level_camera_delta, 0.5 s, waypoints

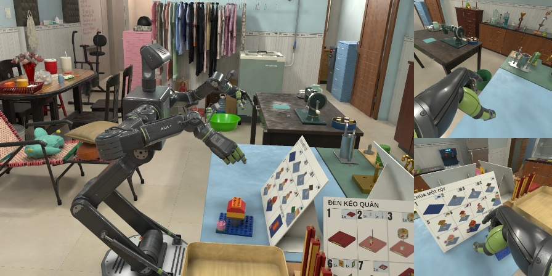R 128 516 1250, 52 76 39, 61 -1 -79, 33, tips 15 14 124, 15 80 126, 6 43 74, -10 40 66, -21 39 60. L 236 491 1941, 47 77 -43, -68 0 -74, 54, tips 15 0 124, 15 -94 125, 6 -43 74, -10 -40 66, -22 -40 59. Base. Camera 739, 1 33 94, 100 -3 0

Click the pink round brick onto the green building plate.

R477414543500485500499t500500500m500500499r500500500l500500500 Lt500500500m500500499r500500500l501500499
